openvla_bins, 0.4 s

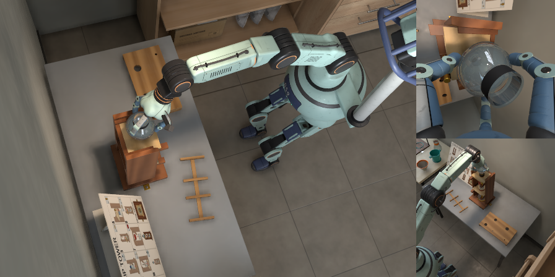R -209 -47 1580, -49 51 71, -87 -29 -40, 82, tips 0 -50 146, 42 23 146, -43 25 146. Base. Camera 1945, 14 -32 -94

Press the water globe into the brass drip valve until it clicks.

126 132 142 126 131 129 121 128 128 128 128 128 128 128 128 128 128 128 128
